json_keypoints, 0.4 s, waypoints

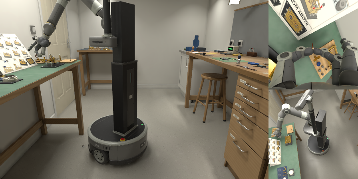R 602 371 964, 40 32 -86, 91 -9 40, 0, tips 0 -12 157, 30 97 176, 0 8 160, -30 95 176. Base. Camera -1003 1206 1130, 53 -79 -30, -83 -55 0
{"arm": {"points": [553.0, 332.9, 1067.4, 592.4, 371.8, 960.5, 610.7, 370.1, 968.5], "thumb": [0.0, -12.3, 157.3], "index": [30.3, 97.0, 175.7], "middle": [0.0, 8.3, 159.8], "ring": [-30.3, 94.8, 176.3]}, "base": [0.0, 0.0, 0.000]}

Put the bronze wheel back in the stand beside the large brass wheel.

{"arm": {"points": [514.1, 328.3, 1118.5, 546.5, 357.9, 1006.4, 565.3, 355.7, 1013.0], "thumb": [0.0, -10.1, 155.6], "index": [30.3, 96.8, 175.8], "middle": [0.0, 4.0, 157.2], "ring": [-30.3, 94.4, 176.4]}}
